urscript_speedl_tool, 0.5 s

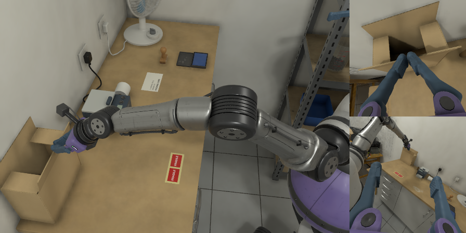R 539 537 911, -91 7 -42, -42 -4 91, 100. L -324 722 570, -77 63 13, 16 0 99, 1. Camera 965, 1 72 69, 100 -1 0

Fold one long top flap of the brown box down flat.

speedl(in_tool([0.000, 0.000, 0.000, 0.00, 0.00, 0.00]), a=5) # right
rq_move(0) # right
speedl(in_tool([-0.016, 0.000, 0.067, 0.00, 0.00, 0.00]), a=5) # left
rq_move(238) # left
